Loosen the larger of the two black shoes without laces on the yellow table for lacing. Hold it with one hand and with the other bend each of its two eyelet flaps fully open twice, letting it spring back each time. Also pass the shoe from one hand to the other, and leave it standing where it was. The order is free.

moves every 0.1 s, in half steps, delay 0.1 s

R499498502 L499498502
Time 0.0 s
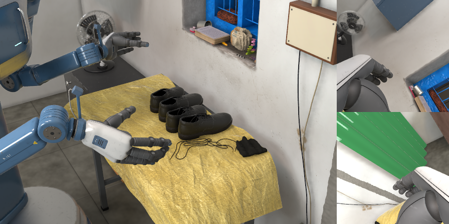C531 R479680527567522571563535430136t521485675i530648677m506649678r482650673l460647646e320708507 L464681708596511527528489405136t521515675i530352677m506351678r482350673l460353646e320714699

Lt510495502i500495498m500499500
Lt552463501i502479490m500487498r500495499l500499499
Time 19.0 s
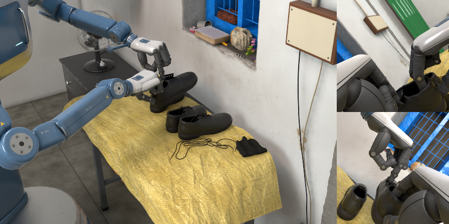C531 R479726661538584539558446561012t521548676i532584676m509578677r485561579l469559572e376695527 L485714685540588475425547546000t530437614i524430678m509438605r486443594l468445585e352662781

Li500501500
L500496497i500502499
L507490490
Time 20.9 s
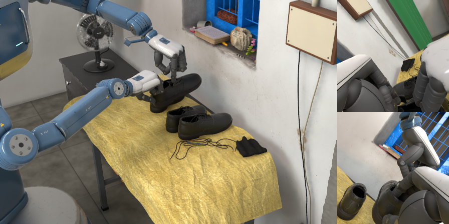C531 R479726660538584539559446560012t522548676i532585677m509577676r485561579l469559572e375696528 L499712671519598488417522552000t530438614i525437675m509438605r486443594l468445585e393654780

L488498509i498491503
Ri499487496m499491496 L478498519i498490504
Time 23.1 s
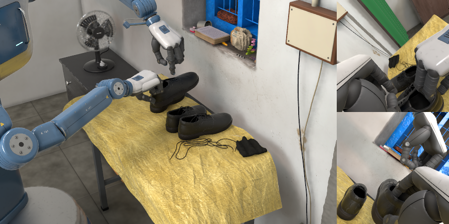C531 R479726661538584539558446561012t521548676i533585677m510578677r485561579l469559572e375695527 L493702678506600504430501571046t525465670i524380683m504415659r484438638l472447613e405622785

Lt498530501i505482496m502462508r499434520l492416520
L496496499500500500500t500511498m503482500r501470500l499453496
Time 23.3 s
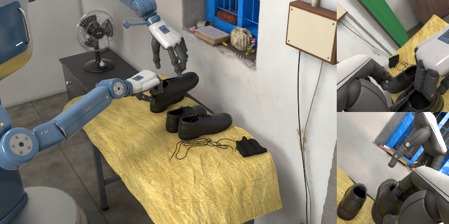C531 R479726661538584539558446561012t521548676i533585677m510578677r485561579l469559572e375695527 L493702678506600504430501571129t522510677i528356678m503363678r482373675l460389657e405622785

Lt500504499r501487498l502484493
Ll501492496
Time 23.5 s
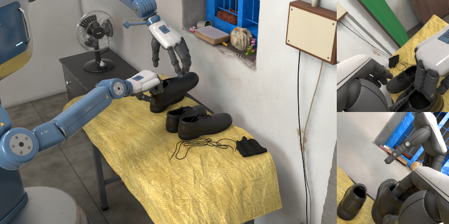C531 R479726661538584539558446561012t521548676i533585677m510578677r485561579l469559572e375695527 L493702678505600504430501571136t522514676i530354678m505355678r482359674l459361650e405622785

L498500499t500497501i500501500m500502500r500500499l501512505
L499512502t500493501i500504500m500507499r500508499
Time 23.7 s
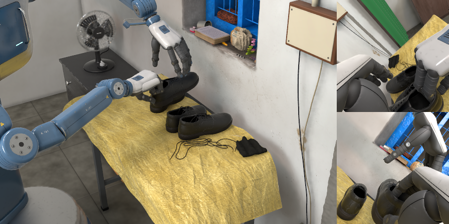C531 R479726661538584539558446561012t521548676i533585677m510578677r485561579l469559572e375695527 L493702678505600504430501571136t522515675i530354678m506351678r483352673l460357648e405622785

L500528503t500490501i500507500m500510500r500511500l500503502
L502542504t500490500i500506499m500511500r500510500l500496499
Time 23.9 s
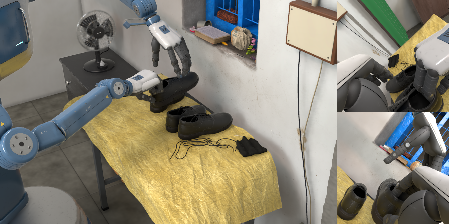C531 R479726661538584539558446561012t521548676i533585677m510578677r485561579l469559572e375695527 L493704678505600504430501571130t522510677i529361680m506356678r483359673l461371654e406621785

L505548504t499490500m500511500r500510500l500498499
L505552504t500490500i500505499m500511500r500510500l501505502
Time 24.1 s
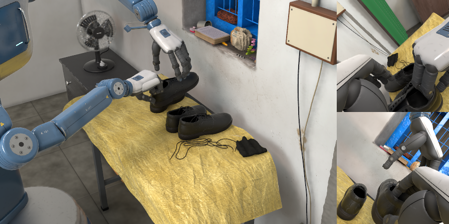C531 R479726661538584539558446561012t521548676i533585677m510578677r485561579l469559572e375695527 L493708678505600504430501571121t522505677i530364679m506361678r483363673l460365652e407620785

L504552505t500489500i500507500m500511500r500505500l500507503
L502544507t500495500i500509500m500505500r500505500l500506502e566414469
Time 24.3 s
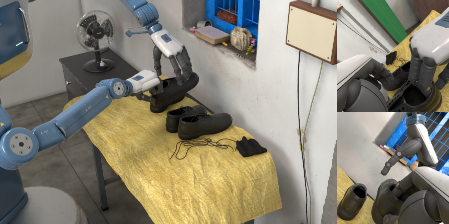C531 R479726661538584539558446561012t521548676i533585677m510578677r485561579l469559572e375695527 L494714679505600504430501571110t521499677i530366678m506368678r483370673l461367653e411615783

L501536506t500496500i500504500m500505500r500504500l500502501e554436471
L497518500t500497500i500503500l500501500e533466480
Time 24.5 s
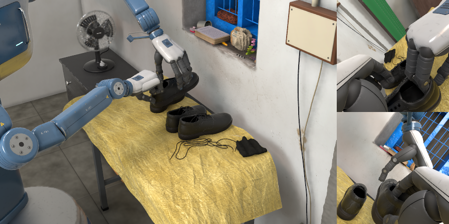C531 R479726661538584539558446561012t521548676i533585677m510578677r485561579l469559572e375695528 L495720680505600504430501571098t521493677i529373678m506374678r483373673l461373655e419603779

L494504501t500498500i501500500m500501500e514486491
Rt507541481i500489497m498489496 L497494500t500489500i500505500m500502500e510492493
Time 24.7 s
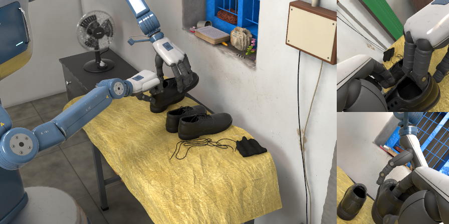C531 R479726661538584539558446561012t521548676i533585677m510578677r485561579l469559572e375695528 L495722680505600504430501571096t522492677i529374678m506376678r483375673l461372655e420602779

Lt500499500i500501500m500501500e510490493
Lt500497500i500501500m500502500
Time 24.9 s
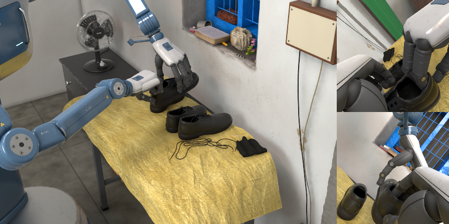C531 R479726661538584539558446561012t521548676i533585677m509578677r485561579l469559572e375695527 L495722679505600504430501571088t522486677i530376678m506377678r483376673l461373655e420602779

Li500501500r500501500l500503500
Lt500496500i500504500m500505500r500505500l500506500
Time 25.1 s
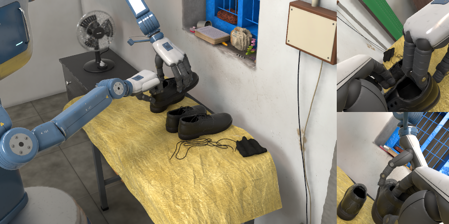C531 R479726661538584539558446561012t521548676i533585677m509578677r485561579l469559572e375695527 L495722679505600504430501571089t521487677i530376678m506378678r483376673l461373655e420602779

Lt500496500l500506500
Lt500496500i500504500m500505500r499505500l500506500
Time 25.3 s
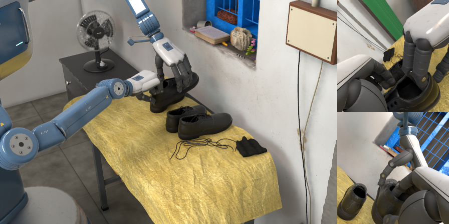C531 R479726661538584539558446561012t521548676i533585677m509578677r485561579l469559572e375695527 L495722679505600504430501571086t521486677i530378678m506379678r483377673l461377655e420602779

Lt500496500i500504500m500505500r499505500l500506500
Lt500501500i500504500m500505500r500505500l500506500
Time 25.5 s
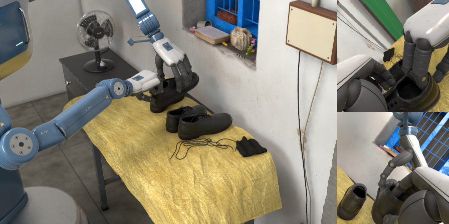C531 R479726661538584539558446561012t521548676i533585677m509578677r485561579l469559572e375695527 L495722679505600504430501571080t521483677i530381678m506383678r482381673l461382655e420602779

Li500504500m500505500r500505500l500506500
Li500505500m500505500r500505500l500506500
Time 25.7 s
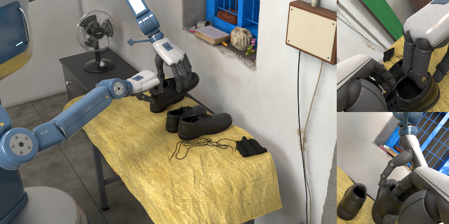C531 R479726661538584539558446561012t521548676i533585677m509578677r485561579l469559572e375695527 L495722679505600504430501571077t521483677i530383678m506386678r482385673l461386655e420602779

Li500505500m500505500r500505500l500506500
Rt507540482i499489497 Li500505500m499500500r500505500l500506500
